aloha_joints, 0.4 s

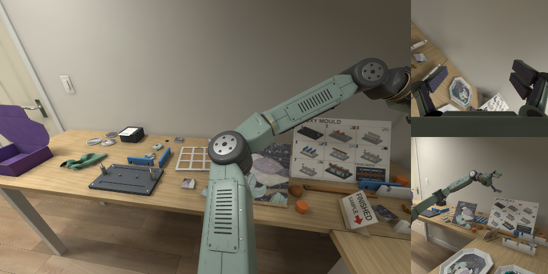R joints -28 107 65 76 45 45 -32, 799 -344 432, 20 -96 -21, -44 -28 85, 120. Torso joints 619. Base. Camera 235 43 526, 78 40 -47, 46 -89 0
[-0.481, 1.873, 1.139, 1.320, 0.786, 0.791, -0.551, 1.00, 0.619, 0.000, 0.000, 0.000]

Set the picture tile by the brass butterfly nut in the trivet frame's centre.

[-0.480, 1.873, 1.140, 1.320, 0.787, 0.791, -0.551, 1.00, 0.619, 0.094, -0.029, -0.144]
